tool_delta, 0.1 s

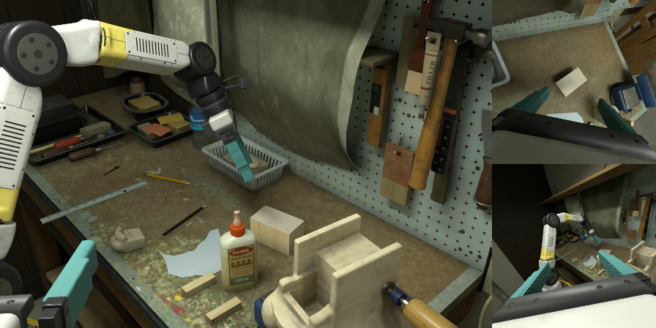R -197 258 303, -7 27 96, 100 1 7, 110. L -14 559 969, 41 89 -19, 4 -22 -97, 110. Camera 753, -1 49 87, 100 3 0

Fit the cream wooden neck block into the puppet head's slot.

R500500500500500500500 L501498528497498532500
